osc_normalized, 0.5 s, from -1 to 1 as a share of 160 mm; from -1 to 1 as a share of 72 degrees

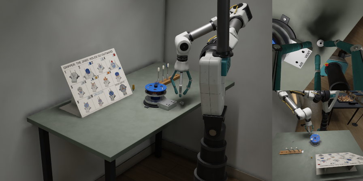R 261 -415 71, 0 0 -100, -95 33 0, 35, tips 0 -24 199, 21 12 200, -21 12 199. Base. Camera -204 1749 1043, 29 -87 -40, -95 -32 1

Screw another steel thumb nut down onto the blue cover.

[-0.023, 0.007, -0.114, 0.000, 0.001, 0.031, 0.60, 0.000, 0.000, 0.000, 0.000, 0.000, 0.000, 0.000, 0.000, 0.000, 0.000, 0.000, 0.000]
